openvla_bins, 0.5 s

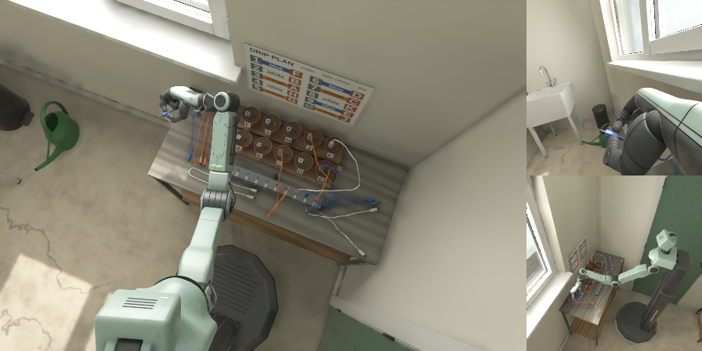R -354 -223 1370, -67 51 55, -57 -82 6, 0, tips 23 41 128, 25 67 131, 8 54 76, -13 51 68. Base. Camera 1519, 0 -24 -97

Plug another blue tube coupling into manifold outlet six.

136 125 50 107 105 190 1 128 129 128 129 127 127 128 128 128 128 128 128 128 128 128
